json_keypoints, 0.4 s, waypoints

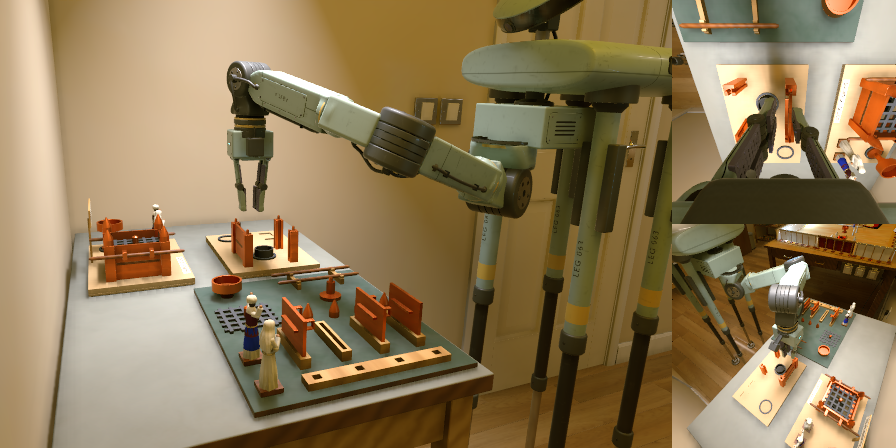R 707 -202 150, 0 0 -100, 100 -2 0, 20. Base. Camera 1008 834 383, -42 -87 -25, -90 43 3
{"arm": {"points": [706.4, -202.1, 269.9, 686.8, -201.6, 149.9, 726.8, -202.5, 150.0]}, "base": [0.0, 0.0, 0.000]}

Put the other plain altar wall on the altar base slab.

{"arm": {"points": [660.6, -63.0, 260.3, 640.5, -62.4, 140.3, 680.5, -63.2, 140.3]}, "base": [0.0, 0.1, 0.000]}
